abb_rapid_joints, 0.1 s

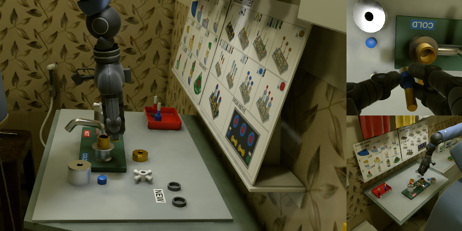R joints 129 39 -112 133 -67 17 78, 584 -116 120, 12 11 -99, -29 96 7, 9, tips 0 -16 175, 15 15 177, -15 15 177. Torso joints 506. Camera 816 -1072 510, -9 94 -33, 99 13 10
MoveAbsJ [128.8,38.9,-111.6,132.9,-66.6,16.7,77.7], vmax, fine, tool0;
g_MoveTo 8.7;
Set_thumb [0.0,-16.2,174.9];
Set_index [15.2,14.6,177.0];
Set_middle [-15.2,15.4,177.1];
Set_torso [506.3];

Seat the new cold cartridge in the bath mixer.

MoveAbsJ [129.3,37.5,-109.6,135.6,-65.8,17.6,82.5], vmax, fine, tool0;
g_MoveTo 0.0;
Set_thumb [0.0,0.7,167.8];
Set_index [15.2,1.3,171.9];
Set_middle [-15.2,1.7,171.9];
